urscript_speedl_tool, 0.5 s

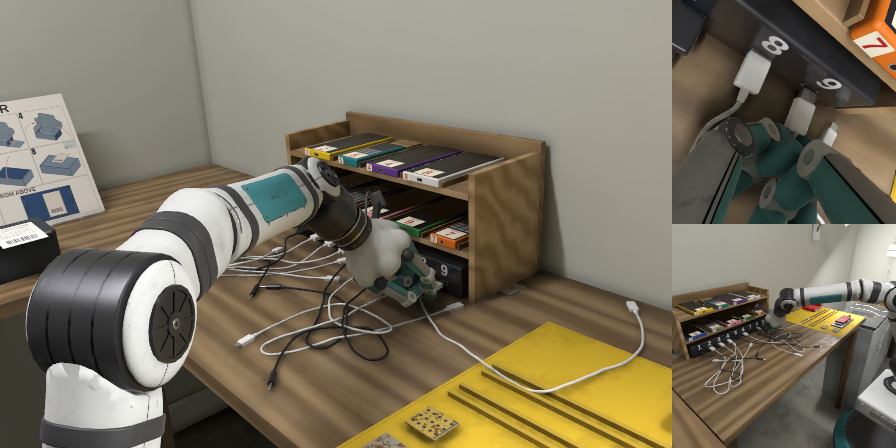R 96 442 890, 61 76 24, 32 5 -95, 6, tips 0 -6 145, -20 7 91, 6 10 147, 14 2 116, 11 -9 115. Base. Camera 459, -2 34 94, 100 7 0

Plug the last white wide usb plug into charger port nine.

speedl(in_tool([0.003, 0.000, 0.006, 0.00, 0.00, 0.00]), a=5)
rq_move(255)
set_thumb([0.000, 0.000, 0.000])
set_index([0.000, 0.000, 0.000])
set_middle([0.000, 0.000, 0.000])
set_ring([0.000, 0.000, 0.000])
set_little([0.000, 0.000, 0.000])
set_base([0.000, 0.000, 0.000])
